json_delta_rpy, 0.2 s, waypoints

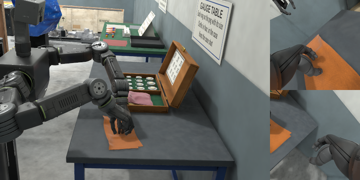R 492 -341 162, 1 0 -100, 100 10 1, 28, tips 13 19 104, 19 60 105, 5 59 106, -8 34 55, -18 33 50. L 494 -82 17, 0 1 -100, -19 98 1, 36, tips 13 -15 105, 20 -63 105, 5 -64 105, -8 -34 55, -18 -33 50. Base. Camera 466 -1231 703, 7 92 -39, 100 -5 7

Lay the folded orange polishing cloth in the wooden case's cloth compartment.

{"right": {"grip": 0.34, "thumb": {"thumb_x": 0.0, "thumb_y": 0.1, "thumb_z": 0.0}, "index": {"index_x": 0.3, "index_y": 0.4, "index_z": 0.3}, "middle": {"middle_x": 0.0, "middle_y": -0.1, "middle_z": 0.0}, "ring": {"ring_x": 0.0, "ring_y": 0.0, "ring_z": 0.1}, "little": {"little_x": 0.6, "little_y": -0.2, "little_z": -1.3}}, "left": {"position": {"x": 0.0, "y": 0.0, "z": -5.6}, "rotation": {"roll": 0.2, "pitch": 0.1, "yaw": 0.4}, "thumb": {"thumb_x": 0.1, "thumb_y": 0.2, "thumb_z": 0.0}, "index": {"index_x": 0.0, "index_y": -0.1, "index_z": 0.0}, "middle": {"middle_x": 0.0, "middle_y": -0.1, "middle_z": 0.0}, "ring": {"ring_x": -0.1, "ring_y": -0.1, "ring_z": -0.6}, "little": {"little_x": 0.2, "little_y": 0.0, "little_z": 0.1}}, "base": {"forward": 0.0, "left": -0.6, "turn_left": 0.0}}
